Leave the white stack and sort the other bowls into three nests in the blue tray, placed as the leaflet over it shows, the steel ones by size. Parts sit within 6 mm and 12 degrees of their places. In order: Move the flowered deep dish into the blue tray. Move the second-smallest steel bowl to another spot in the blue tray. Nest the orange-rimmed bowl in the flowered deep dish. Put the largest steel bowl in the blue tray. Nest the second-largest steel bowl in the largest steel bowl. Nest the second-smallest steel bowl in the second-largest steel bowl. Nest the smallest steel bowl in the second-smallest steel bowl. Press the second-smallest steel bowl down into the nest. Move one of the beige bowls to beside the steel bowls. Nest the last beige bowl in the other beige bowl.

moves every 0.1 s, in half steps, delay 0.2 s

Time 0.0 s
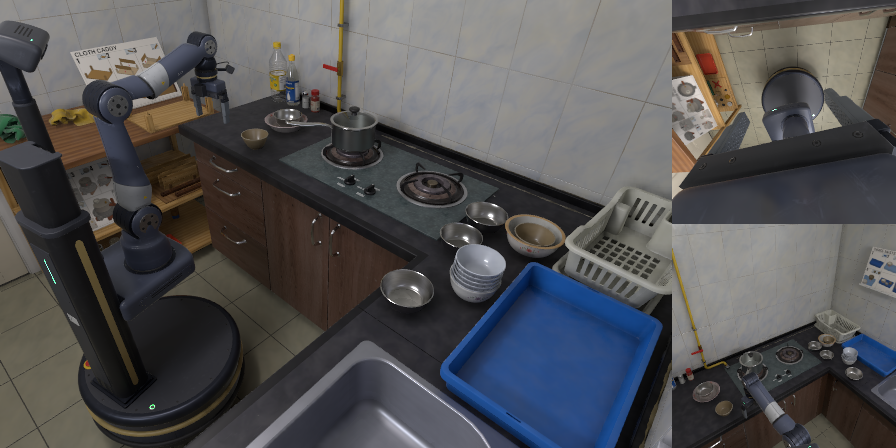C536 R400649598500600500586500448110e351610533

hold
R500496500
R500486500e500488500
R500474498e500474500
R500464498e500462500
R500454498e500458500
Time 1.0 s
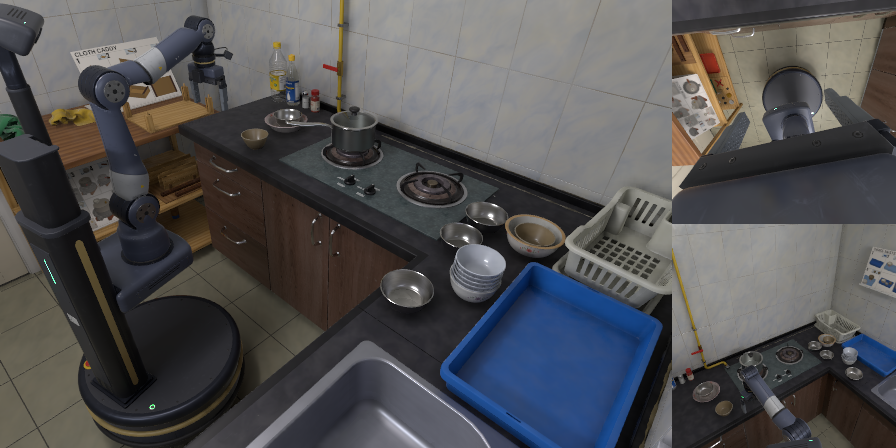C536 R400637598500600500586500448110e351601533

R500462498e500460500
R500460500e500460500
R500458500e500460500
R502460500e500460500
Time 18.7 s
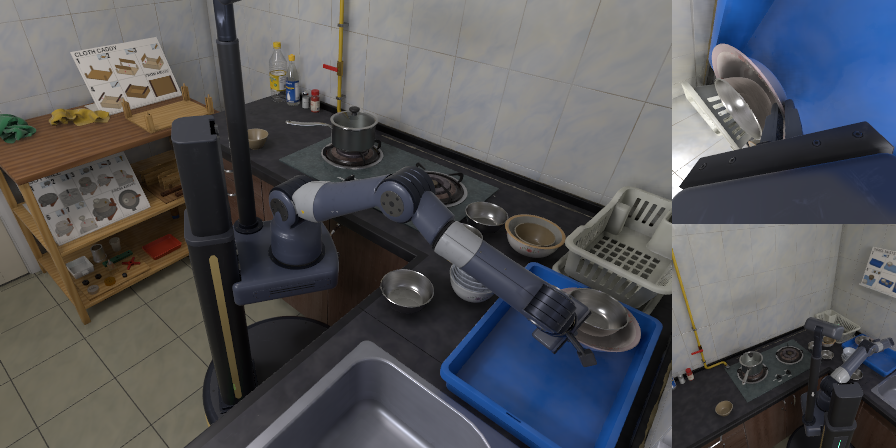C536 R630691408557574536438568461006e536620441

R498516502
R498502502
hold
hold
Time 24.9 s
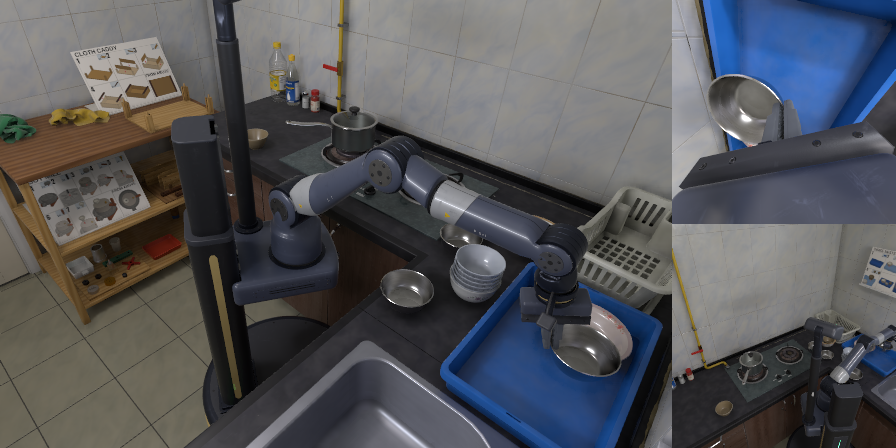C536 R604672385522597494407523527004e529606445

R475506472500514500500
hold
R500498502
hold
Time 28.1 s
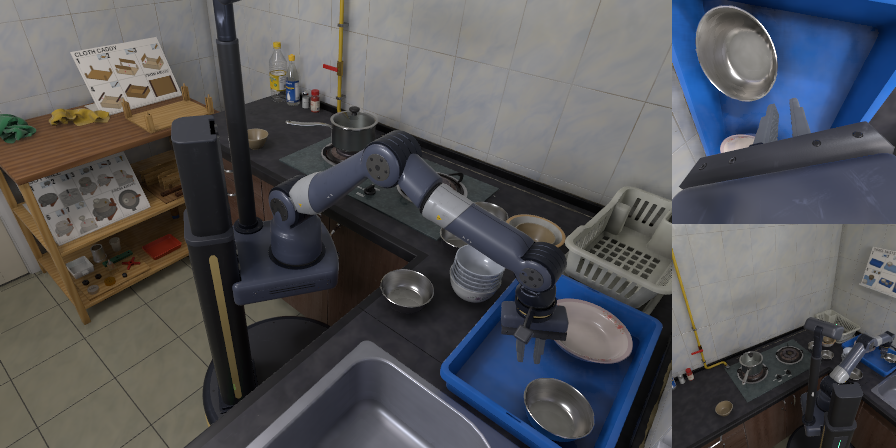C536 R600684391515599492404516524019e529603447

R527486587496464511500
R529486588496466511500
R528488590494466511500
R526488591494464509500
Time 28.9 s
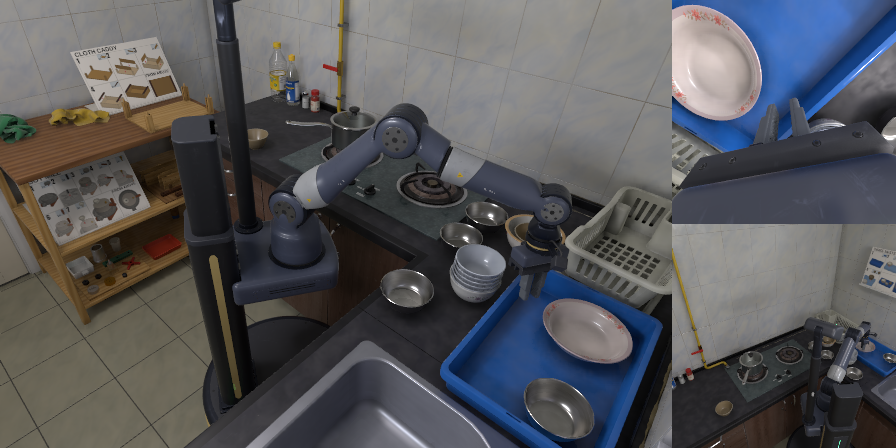C536 R614679432503599487406498467019e536597470

R524490589490464508500
R524490591491464506500
R522490588489466504500
R522490588489464504500
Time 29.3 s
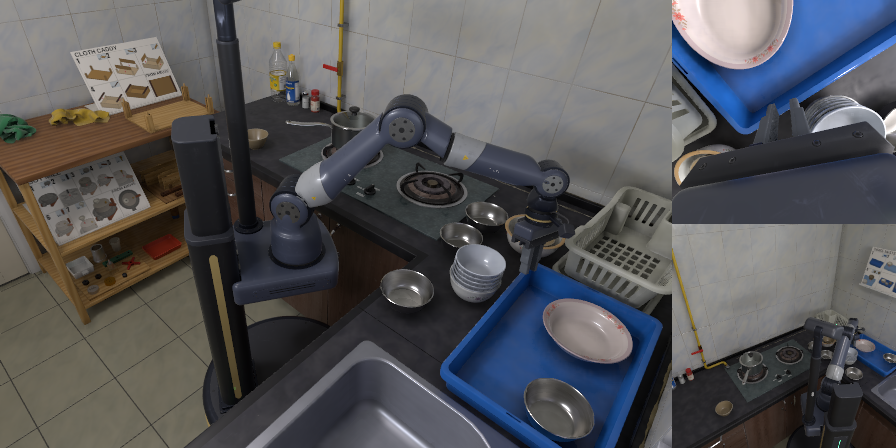C536 R619677449501598481416491446019e538596478

R522492588489464504500
R522494588489466504500
R522492590487464503500
R522492590487464501500
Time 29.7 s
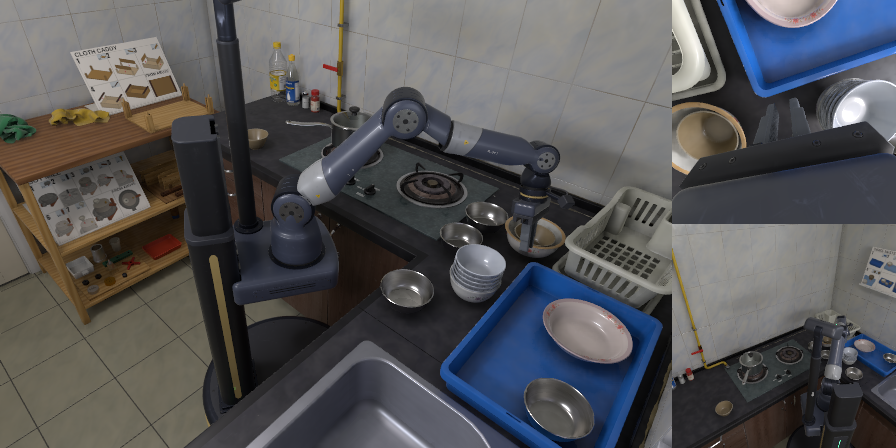C536 R624675468505596473434483427019e539596489

R522492590488466500500
R522494590488466500500
R520494590488464500500
R520494592488464500500
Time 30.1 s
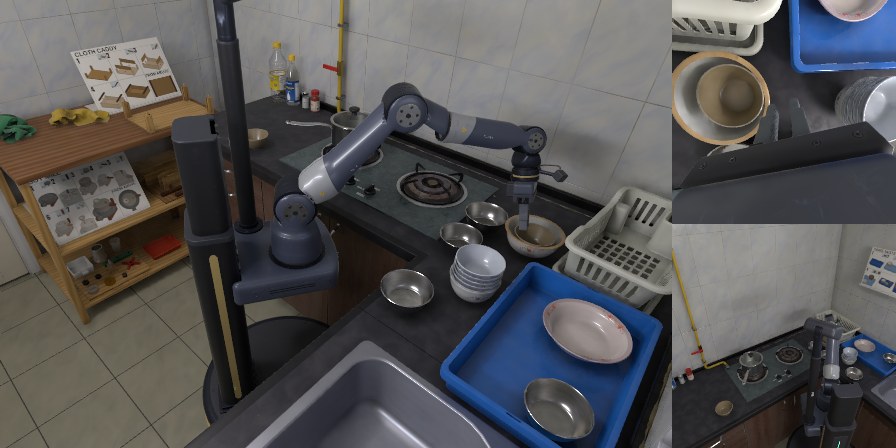C536 R629674488511593466455474414019e541597500

R520496592488464498500
R518498592488464498500
R518498592491464496500
R518500590491466496500
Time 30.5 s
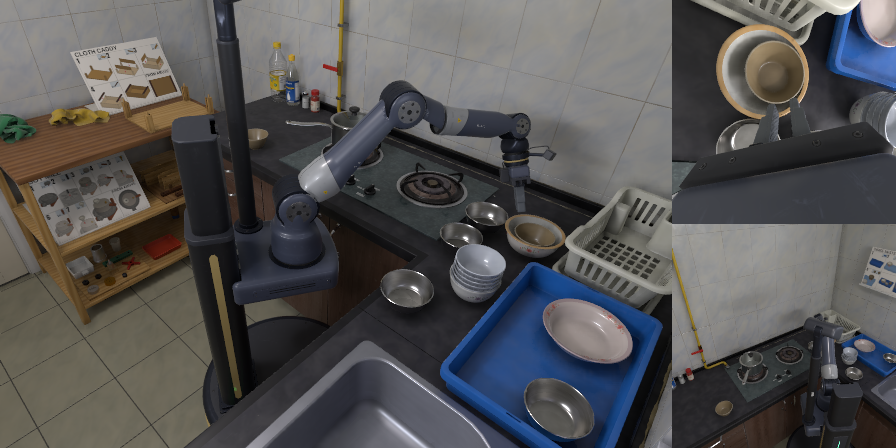C536 R634673508522590462479466408019e541599510

R515506577491470496500
R511508564493476494500
R505506534496486497500
R500502510
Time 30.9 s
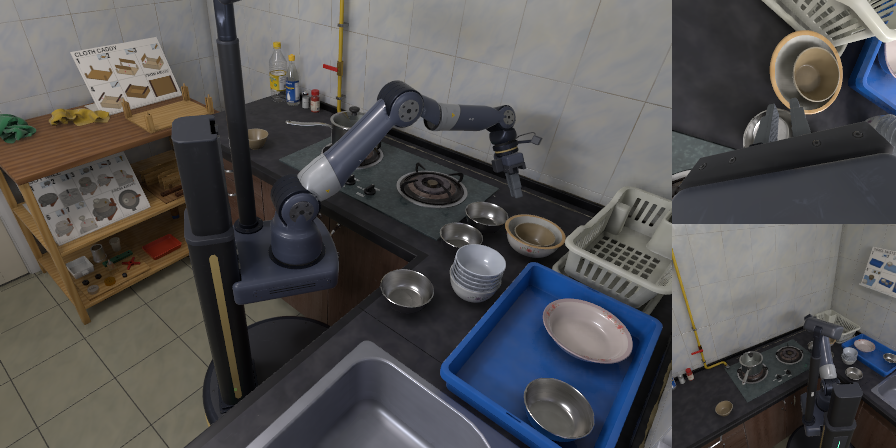C536 R638674526534586462501459409019e541602519

hold
R498498498500500498500
hold
hold
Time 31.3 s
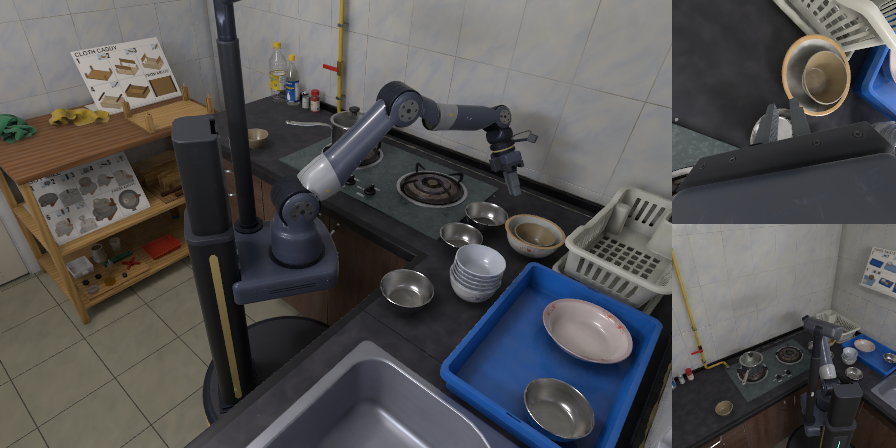C536 R638675529536585462504458409019e541603521

hold
hold
R499498496
hold
R499498496
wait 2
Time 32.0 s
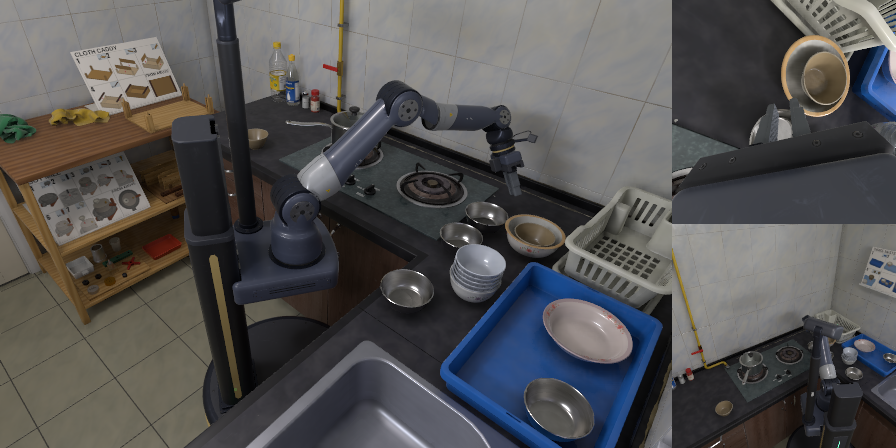C536 R638675529536585462504458409019e541603521

hold
R514516491
R531534480
R540550474502502500500
R538552473
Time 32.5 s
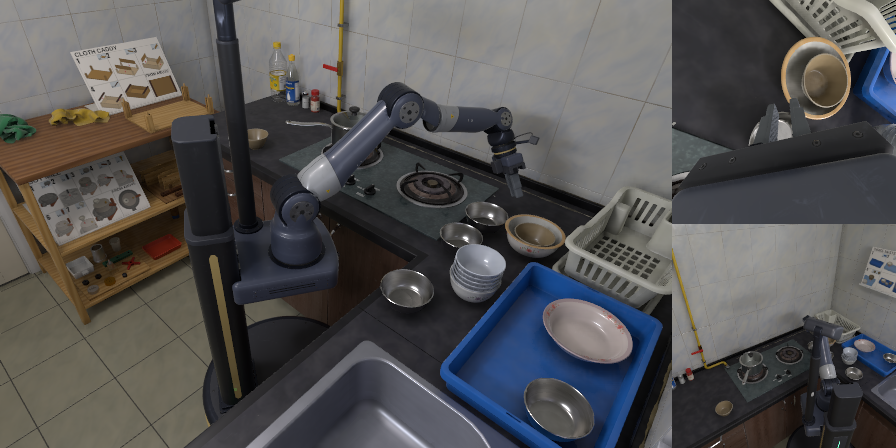C536 R641677528536585462504458409019e542604521

R524550474500500500500
R509542477
R499532484
R499528485
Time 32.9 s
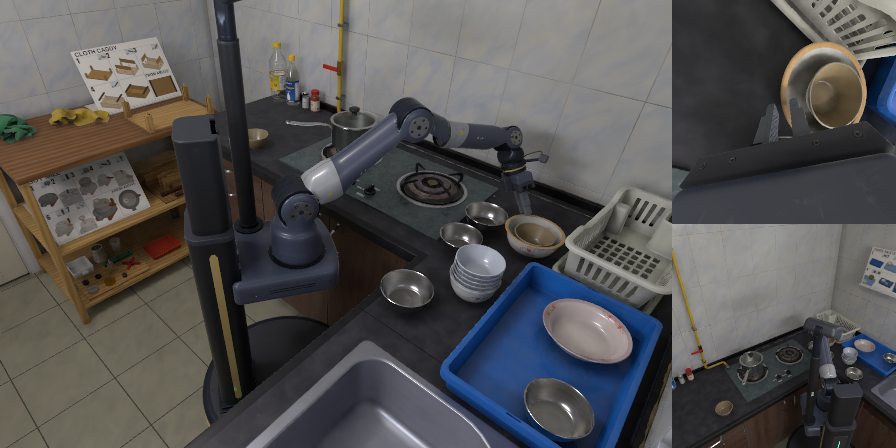C536 R647688522535586462503458409019e549613519

R500516492
R499506496
hold
R498498498500500500481
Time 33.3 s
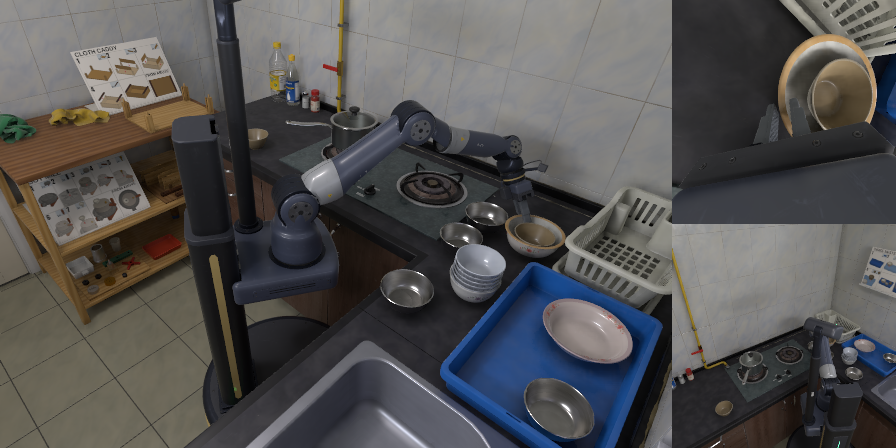C536 R648694520536586462503458409019e550614518

hold
R498498500
hold
hold
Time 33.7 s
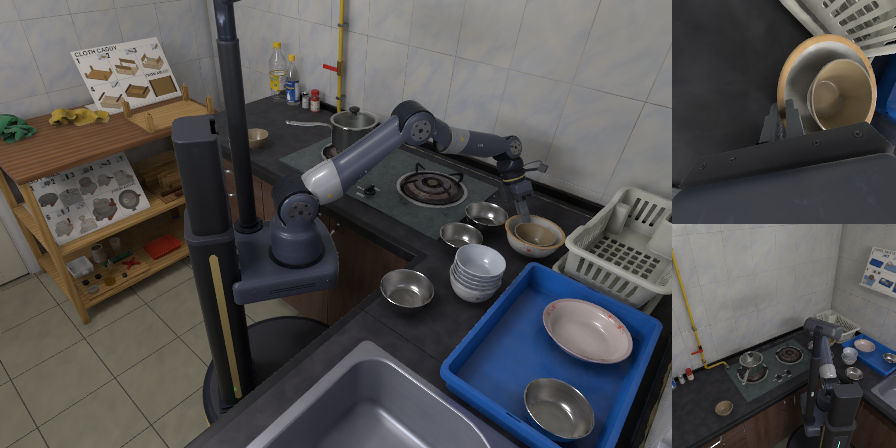C536 R648694520536586462503459409008e550614518

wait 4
R498498502
hold
hold
hold
R498482500
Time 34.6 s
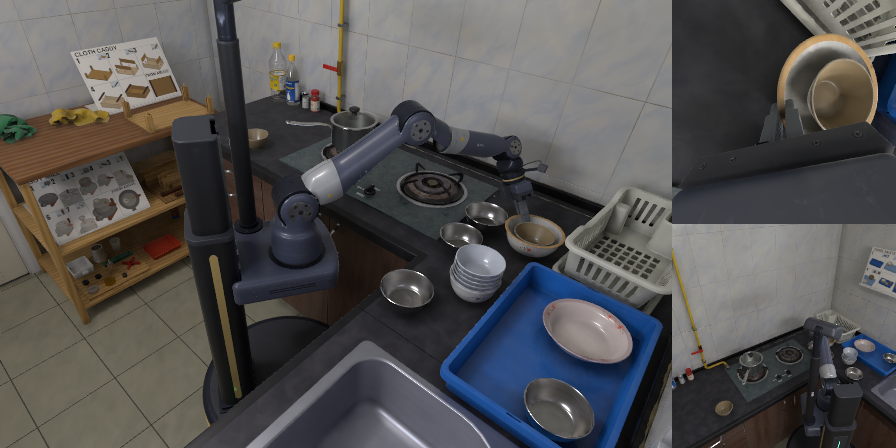C536 R648694520536586462503459409007e550614519

R498468500
R499458496
R496462497
R498474500496500499500
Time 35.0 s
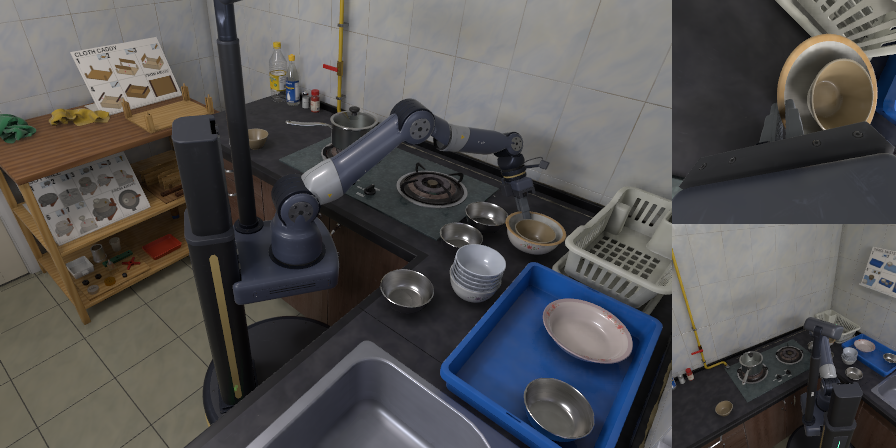C536 R647690520535586463504460409008e550613518

hold
hold
R498496498496500499500
hold
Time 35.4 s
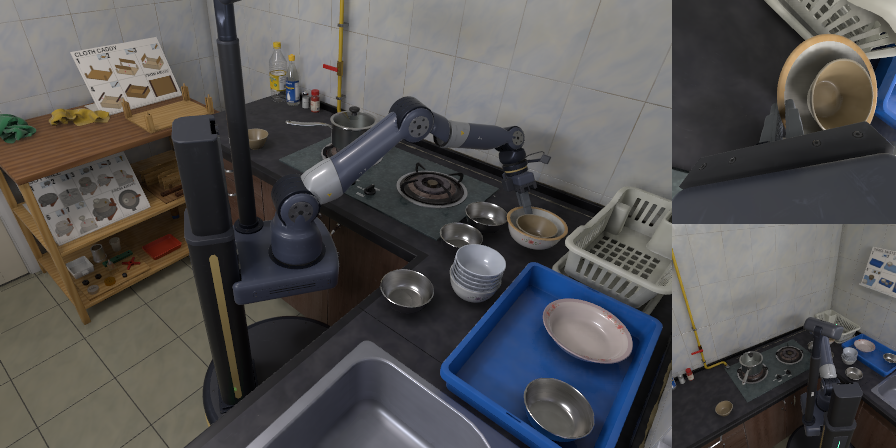C536 R647687520535586463503459409008e549612518

R495492497
R476478489496496499500
R455462478496492499500
R437446470498490500500
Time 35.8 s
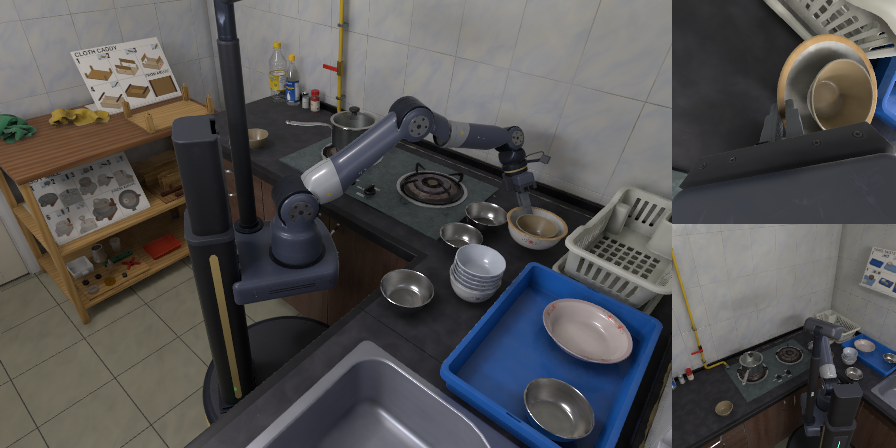C536 R647686520536586463504459409008e549611518

R428438465498490502500
R425436456496488501500
R429438448496488501500
R440440436498488500500
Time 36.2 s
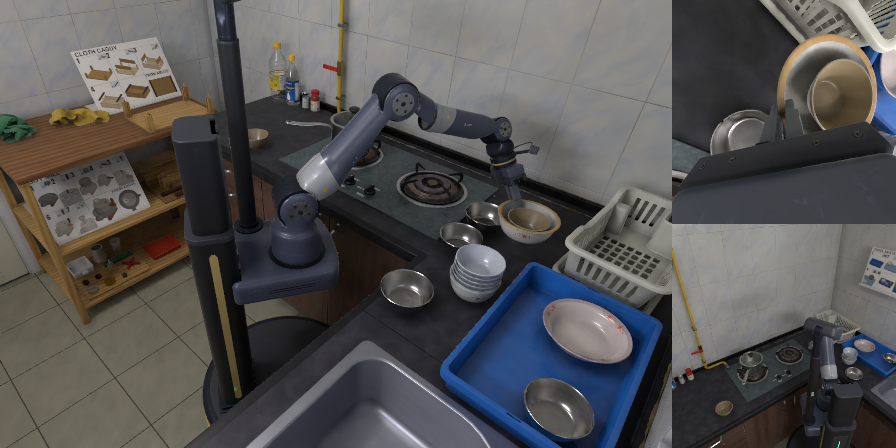C536 R631674512539585466512458410008e533591511

R450442428498488500500
R467448415496488501500
R484456409496488501500
R504468403496486499500
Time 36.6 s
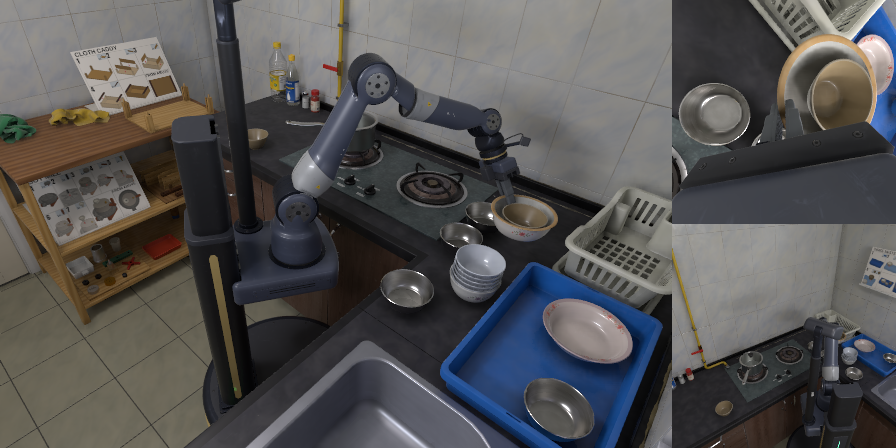C536 R621663500542586470520459411008e521582504

R517476399496486499500
R527488401496488499500
R533498403496488499500
R534506405496488499500
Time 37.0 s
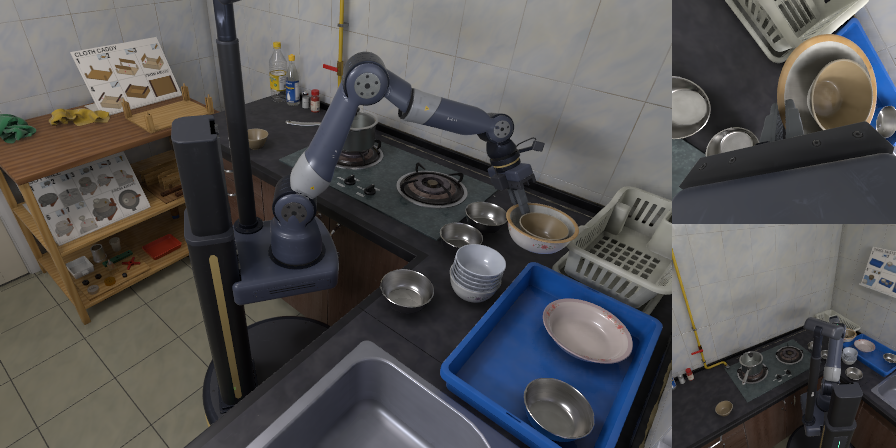C536 R623658479544586474530459414008e517579495

R532514405496488497500
R530520406496486497500
R528526406496486499500
R523530407496488499500
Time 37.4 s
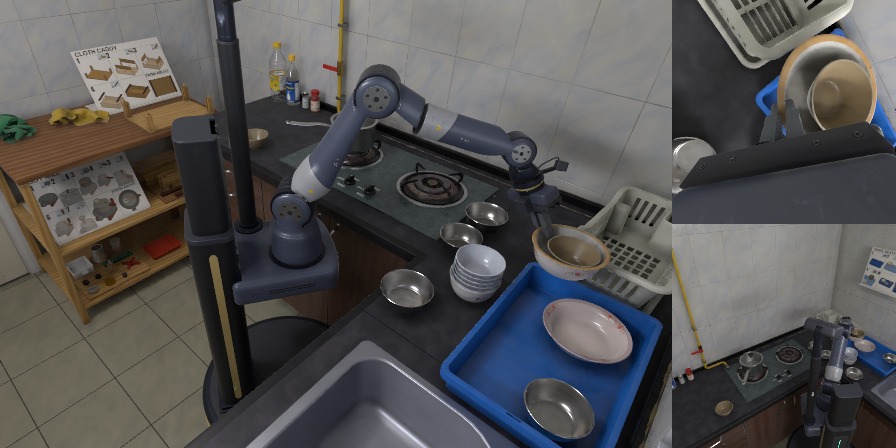C536 R631661458547586479538459417008e523583487

R518534412496488497500
R514530423496490497500
R509524438495492497500
R503510464
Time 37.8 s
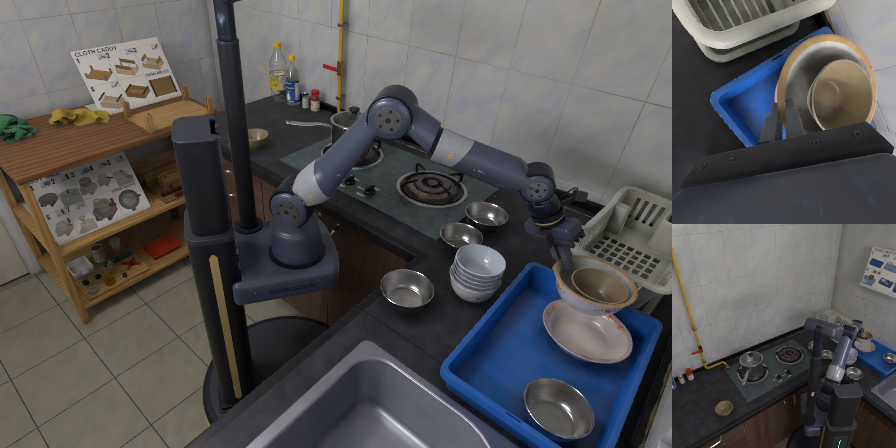C536 R636669438549586484546459422008e531590476

hold
R498494502498500500500
hold
R498494500498500498500
